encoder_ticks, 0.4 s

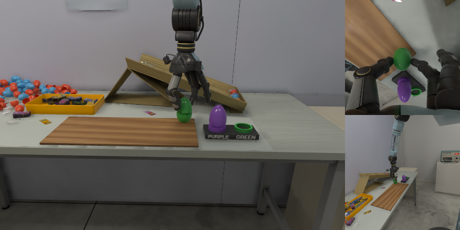R joints 28 87 7 74 -19 20 31, 700 -276 84, 1 0 -100, 76 -65 0, 43, tips 0 -35 176, 30 95 176, 0 32 178, -30 94 176. Torso joints 908. Camera -148 -324 355, 93 10 -35, 11 -99 1
2368,3041,2126,2884,1827,2277,2399,43,0,-35,176,30,95,176,0,32,178,-30,94,176,908

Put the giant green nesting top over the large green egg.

2367,3062,2125,2862,1828,2276,2396,29,0,-24,173,30,95,176,0,14,173,-30,94,176,908
